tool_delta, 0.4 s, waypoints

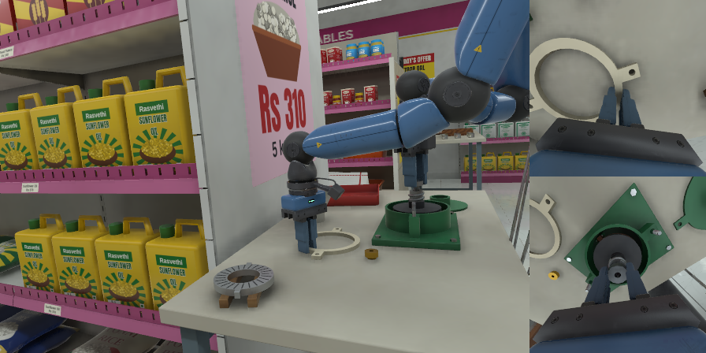R 353 173 891, 0 100 0, 83 0 56, 31. L 71 287 815, 0 100 0, -81 0 -59, 12. Base. Camera 1140, -1 14 99, 100 9 0

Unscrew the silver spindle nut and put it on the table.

R500500500500500500489 L500500501500500500542 B500500500
